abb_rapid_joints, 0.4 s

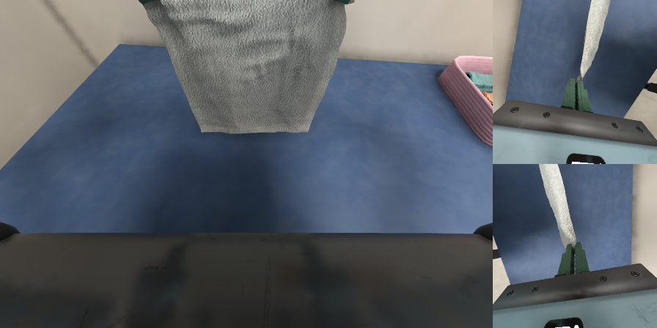R joints 144 33 -65 102 -77 103 -15, 482 -113 312, 29 23 -93, 96 -3 29, 4. L joints 148 35 -70 103 106 -100 -16, 481 118 311, 29 -22 -93, -96 -4 -29, 2. Torso joints 292. Base. Head 0 61. Camera 214 0 374, 48 0 -88, 0 -100 0
T_ROB_R: MoveAbsJ [144.5,33.2,-64.5,102.4,-77.0,103.2,-15.3], vmax, fine, tool0;
T_ROB_R: g_MoveTo 4.5;
T_ROB_L: MoveAbsJ [148.4,35.3,-69.8,102.8,105.8,-99.9,-16.0], vmax, fine, tool0;
T_ROB_L: g_MoveTo 2.5;
Set_torso [291.6];
Set_base [0.0,0.0,0.0];
Set_head [0.1,61.1];

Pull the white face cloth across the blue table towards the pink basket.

T_ROB_R: MoveAbsJ [144.5,33.4,-64.5,102.5,-77.0,103.2,-15.3], vmax, fine, tool0;
T_ROB_R: g_MoveTo 5.8;
T_ROB_L: MoveAbsJ [148.5,35.3,-69.8,102.8,105.7,-99.9,-15.8], vmax, fine, tool0;
T_ROB_L: g_MoveTo 0.0;
Set_base [8.2,-67.1,-1.7];
